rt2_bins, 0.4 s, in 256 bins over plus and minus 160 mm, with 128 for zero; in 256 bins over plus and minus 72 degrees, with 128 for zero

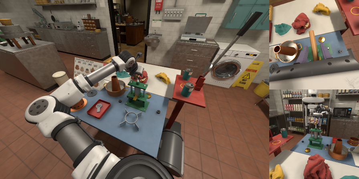R 819 55 331, 63 -21 -75, -30 -95 1, 42. Base. Head 7 41. Camera 254 10 675, 75 9 -66, 12 -99 0

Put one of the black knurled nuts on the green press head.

0 96 156 162 131 135 107 149 128 128 128 128 128
